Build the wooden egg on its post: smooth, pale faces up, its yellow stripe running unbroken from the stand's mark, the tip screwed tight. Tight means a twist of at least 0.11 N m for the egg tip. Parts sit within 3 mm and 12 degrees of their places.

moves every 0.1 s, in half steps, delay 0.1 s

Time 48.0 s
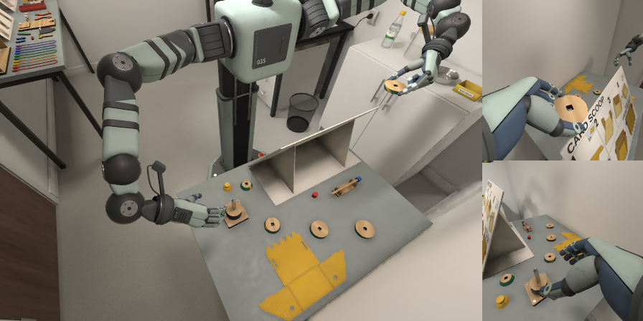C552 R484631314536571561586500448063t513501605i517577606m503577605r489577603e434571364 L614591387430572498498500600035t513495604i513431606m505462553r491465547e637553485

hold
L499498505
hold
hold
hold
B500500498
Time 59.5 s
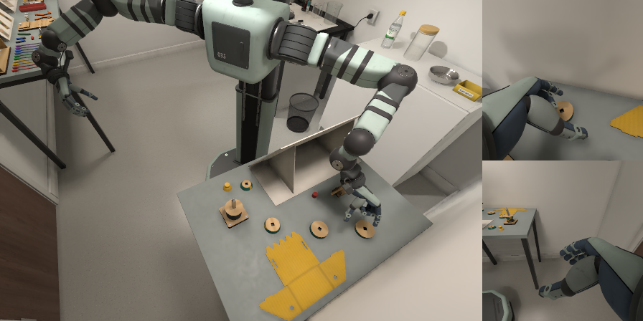C552 R365631414571571500499500400063t513501605i517577606m503577605r489577603e382571482 L597657317495585447400500510048t513502605i512419605m505463562r491466556e608583382

L540548516506456499500e437468425
L520546502503468498500e433480426
L505532497503482501500
hold
hold
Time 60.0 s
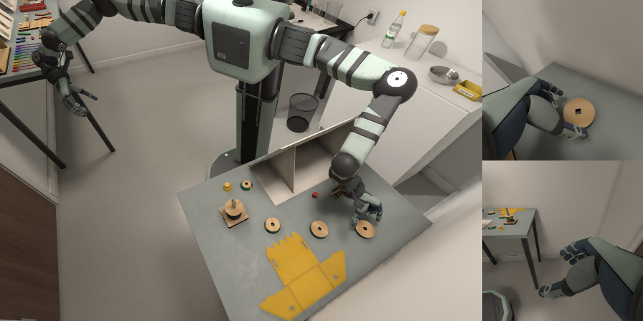C552 R365631414571571500499501400063t513501605i517577606m503577605r489577603e382571482 L604668319509587451402500481048t513502605i512419605m505463562r491466556e597579369

hold
L502512496
L503526489
L504530486
L503524489
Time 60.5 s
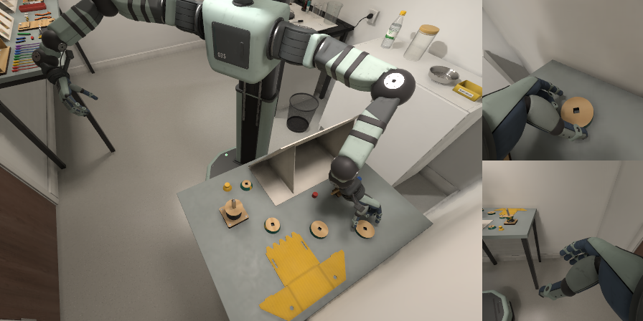C552 R365631414571571500499500400063t513501605i517577606m503577605r489577603e382571482 L604671317509587451402500481048t513502605i512419605m505463562r491466556e594580366

L501514495
hold
hold
hold
Li501502500
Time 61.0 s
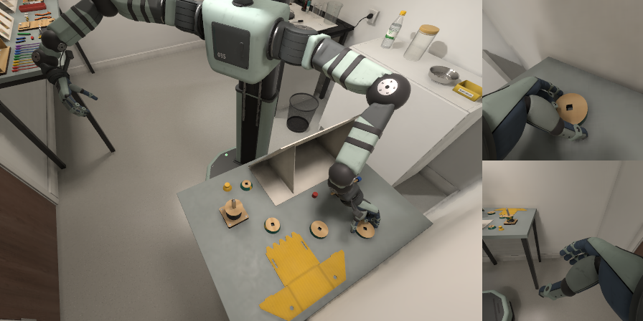C552 R365631414571571500499500400063t513501605i517577606m503577605r489577603e382571482 L604674316509587451402500481048t513502605i512420605m505463562r491466556e593580365

Lt500496500i501505500
hold
Li500505500
Lt500497500i500506500
Lt500497500i500506500
Li500505500
